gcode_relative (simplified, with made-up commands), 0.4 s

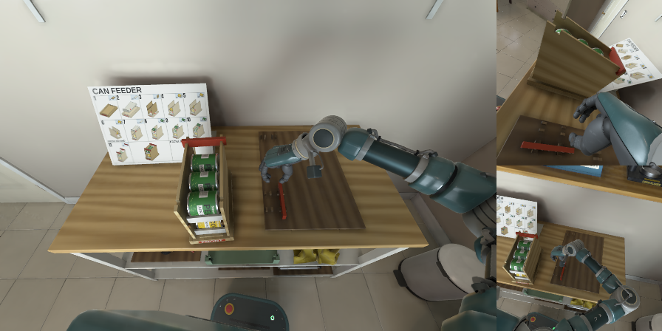R 470 -19 959, -3 -3 -100, 12 99 -3, 27, tips 15 26 124, 24 68 126, 6 67 125, -10 40 66, -22 39 59. Base. Head 9 52. Camera 128 9 1449, 61 10 -79, 16 -99 0

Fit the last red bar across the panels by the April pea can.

G91 G1 X-5.0 Y-32.3 Z-58.1 A0.9 B-1.2 C13.4 S26.8
